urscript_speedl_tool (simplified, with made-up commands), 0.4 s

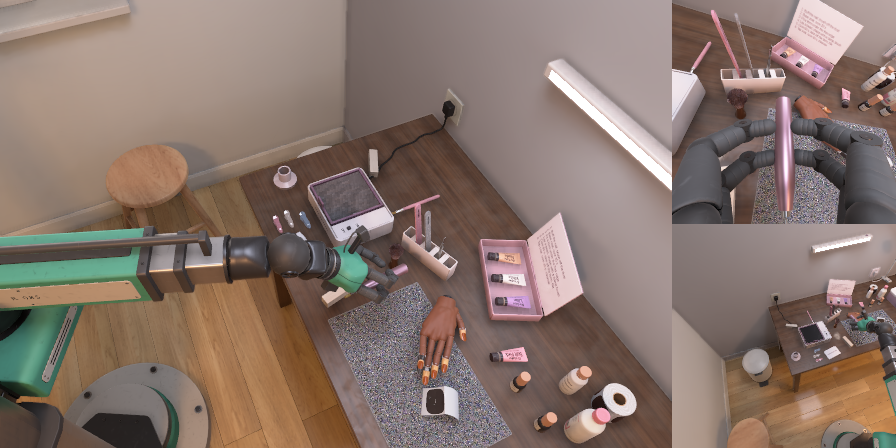R 99 878 493, 72 66 20, 48 -26 -84, 13, tips 18 -15 131, 18 14 130, -18 16 131, -18 -16 131. Camera 1690, 0 82 58, 100 0 0

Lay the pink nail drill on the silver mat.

speedl(in_tool([-0.034, 0.088, 0.019, 0.03, -0.08, 0.63]), a=5)
rq_move(228)
set_thumb([0.000, 0.000, 0.000])
set_index([0.000, 0.000, 0.000])
set_middle([0.000, -0.003, 0.000])
set_ring([0.000, 0.000, 0.000])
